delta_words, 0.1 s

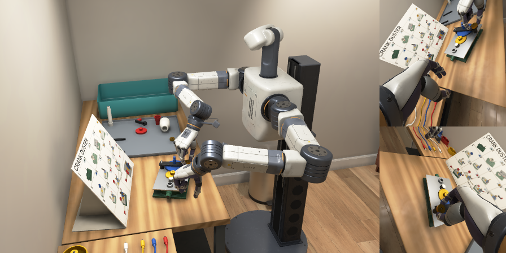R -31 843 1334, 0 100 -1, -69 0 -72, 10, tips 15 30 124, 15 65 125, 7 45 63, -10 42 56, -22 42 51. L -20 794 1058, 0 100 0, 78 0 -63, 40, tips 15 -20 124, 23 -75 125, 6 -75 125, -10 -41 65, -22 -39 59. Base. Camera 926, -1 45 89, 100 2 0

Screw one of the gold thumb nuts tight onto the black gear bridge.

R left 1 near 1 cw 28 close 10t502512497i502489496m500500500r500501500l500500500 L right 0 open 1t500500500i500500500m500500500r500500500l500500499 B500500500
